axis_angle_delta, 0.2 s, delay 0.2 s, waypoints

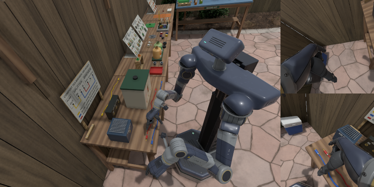R 424 -56 935, 0 34 -94, 100 0 0, 71, tips 15 -12 123, 15 105 124, 6 43 74, -10 40 66, -21 39 60. L 535 247 1010, 0 0 -100, -100 0 0, 71, tips 15 12 123, 15 -105 124, 6 -44 75, -10 -40 66, -22 -39 60. Base. Camera 594 502 1868, -14 -69 -71, -93 33 -14

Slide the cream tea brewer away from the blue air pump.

right position: 2.4 -5.1 1.0; rotation: -0.05 -0.32 -0.95 12.3; gripper: 3.1; thumb: 0.0 2.8 -1.6; index: 0.1 -3.0 -1.6; middle: 0.0 0.0 0.1; ring: 0.0 0.0 0.0; little: 0.1 0.0 0.0
left position: -1.1 -6.0 -2.0; rotation: 0.17 -0.39 -0.90 11.8; gripper: 3.1; thumb: 0.1 -2.8 -1.6; index: 0.1 2.9 -1.7; middle: 0.0 0.0 0.0; ring: 0.0 0.0 0.0; little: 0.0 0.0 0.0
base: 0.0 -0.1 0.0
